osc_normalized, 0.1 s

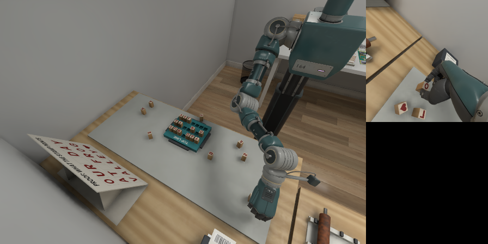R 675 35 904, 1 1 -100, 100 9 1, 7, tips 15 29 124, 16 59 126, 7 44 69, -10 40 61, -20 39 55. Base. Camera 946 -90 1572, -56 -38 -74, -52 85 -4

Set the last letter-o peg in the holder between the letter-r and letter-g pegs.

[-0.101, -0.163, 0.074, -0.005, -0.001, -0.012, 1.00, 0.000, 0.000, 0.000, 0.000, 0.000, 0.000, 0.000, 0.000, 0.000, 0.000, 0.000, 0.000, 0.000, 0.000, 0.000, 0.000, 0.000, 0.000]
